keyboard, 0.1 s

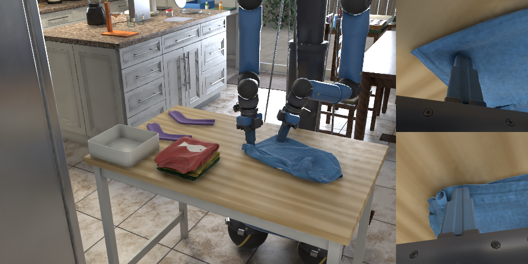R 182 708 1433, 6 99 -9, 79 1 62, 0. L 306 707 1479, -31 95 4, 3 6 -100, 0. Base. Camera 1505, -1 41 91, 100 3 0

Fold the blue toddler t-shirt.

R> a4 s3
